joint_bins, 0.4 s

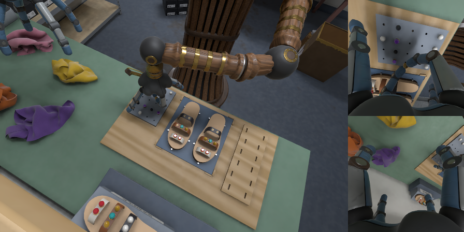R joints 93 92 -68 110 95 -95 -43, 555 -608 350, 28 1 -96, 47 87 14, 195, tips 0 -110 179, 109 0 179, 0 109 179, -109 0 179. L joints -7 76 -83 83 74 -95 125, 564 -265 81, 0 0 -100, -81 -59 0, 11, tips 0 15 162, 133 0 168, 0 -15 162, -132 0 168. Torso joints 265. Camera 945 -174 743, -42 0 -91, -13 99 6

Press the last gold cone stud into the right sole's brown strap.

128 128 128 128 128 128 128 255 128 128 128 128 128 128 128 128 128 128 128 128 146 137 130 128 137 125 78 0 128 128 128 128 128 128 128 129 128 129 128 128 128
